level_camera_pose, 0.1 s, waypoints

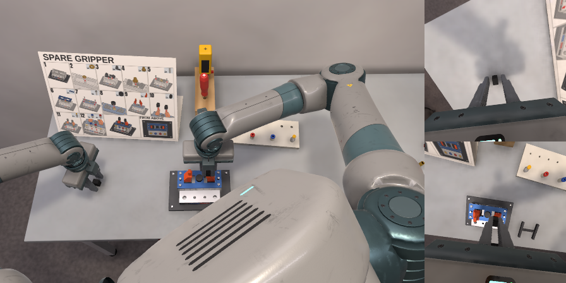R -3 924 359, 0 100 0, 100 0 2, 14. L -368 1032 363, 0 100 0, 22 0 97, 34. Base. Camera 1053, 1 90 44, 100 -1 0
R499731340500600500600500502014 L408758341500600500522500597034 B500500500

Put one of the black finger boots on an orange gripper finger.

R499731340500600500600500504023 L408758341500600500522500597008
